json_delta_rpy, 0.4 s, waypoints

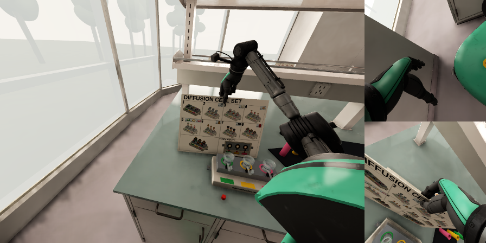R 476 -522 1118, -24 14 -96, 80 -53 -28, 0, tips 16 40 124, 26 52 125, 6 52 124, -10 40 59, -21 40 53. L 131 312 419, -13 16 -98, -99 7 14, 96, tips 15 12 123, 21 -106 124, 4 -106 125, -13 -107 122, -28 -104 102. Base. Head -32 28. Camera 122 -49 1342, 70 -47 -54, -53 -85 5

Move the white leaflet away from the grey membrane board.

{"right": {"position": {"x": -34.3, "y": 27.9, "z": 34.0}, "rotation": {"roll": -5.1, "pitch": -6.8, "yaw": 0.3}, "thumb": {"thumb_x": 1.8, "thumb_y": 24.6, "thumb_z": -11.3}, "index": {"index_x": -6.0, "index_y": -14.0, "index_z": -6.8}, "middle": {"middle_x": -1.5, "middle_y": -10.2, "middle_z": -6.4}, "ring": {"ring_x": -1.0, "ring_y": 1.0, "ring_z": -2.7}, "little": {"little_x": -0.1, "little_y": 1.2, "little_z": -1.6}}, "left": {"position": {"x": -0.2, "y": 0.1, "z": -0.2}}}
